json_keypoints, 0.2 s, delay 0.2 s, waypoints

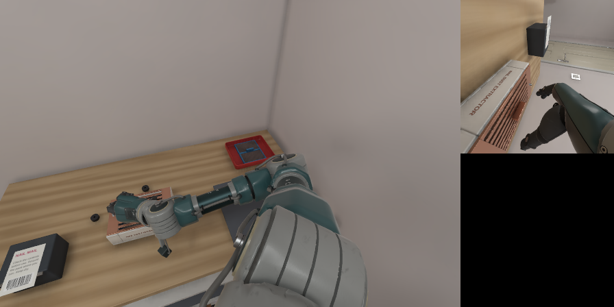R 521 -291 112, 55 -63 -55, 76 65 2, 96, tips 15 -8 124, 24 103 125, 6 104 126, -10 40 66, -21 39 59. Base. Head -64 44. Camera 87 -79 692, 31 -65 -69, -90 -43 0
{"arm": {"points": [454.9, -216.1, 178.3, 477.0, -329.0, 111.0, 565.1, -253.7, 113.5], "thumb": [15.1, -8.1, 124.1], "index": [23.6, 102.6, 125.2], "middle": [6.4, 104.3, 125.5], "ring": [-9.7, 40.0, 65.9], "little": [-21.2, 39.1, 59.4]}, "base": [0.0, 0.0, 0.000], "head": [-1.125, 0.764]}

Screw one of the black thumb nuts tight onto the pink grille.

{"arm": {"points": [533.0, -197.5, 211.7, 538.4, -281.6, 117.2, 611.9, -249.3, 127.3], "thumb": [15.2, 11.9, 124.7], "index": [23.6, 83.3, 126.0], "middle": [6.3, 85.0, 125.6], "ring": [-9.8, 40.0, 65.9], "little": [-21.4, 39.5, 59.0]}, "base": [0.1, 0.0, 0.001]}
